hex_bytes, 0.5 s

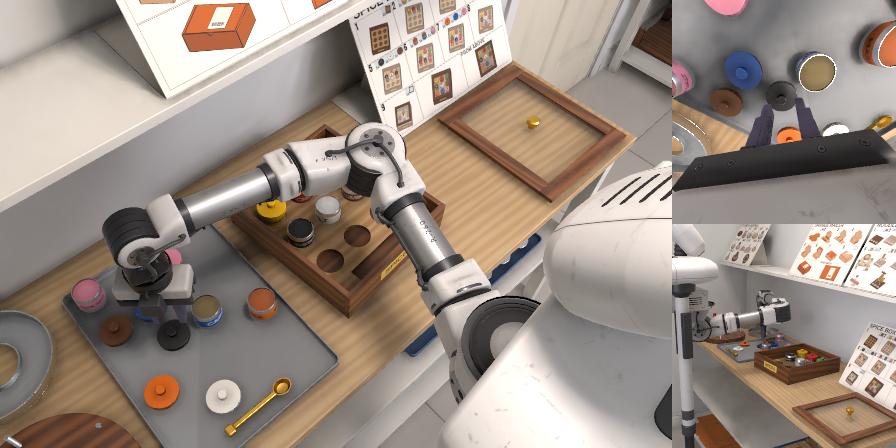R -269 895 446, 0 100 -1, 100 0 3, 31. Base. Camera 967, 1 82 58, 100 -1 0

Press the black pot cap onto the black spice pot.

7C97C9835800800800B73800800800
